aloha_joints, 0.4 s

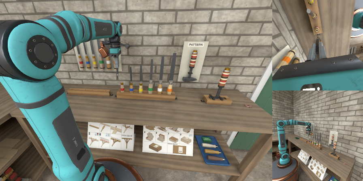R joints 30 -7 100 0 87 -97, 513 -262 247, 0 1 -100, -92 40 0, 10. Camera -296 -140 507, 83 -26 -49, -31 -95 -1
[0.529, -0.125, 1.747, 0.008, 1.518, -1.688, 0.09]

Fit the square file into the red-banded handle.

[0.574, -0.122, 1.726, 0.000, 1.535, -1.732, 0.00]
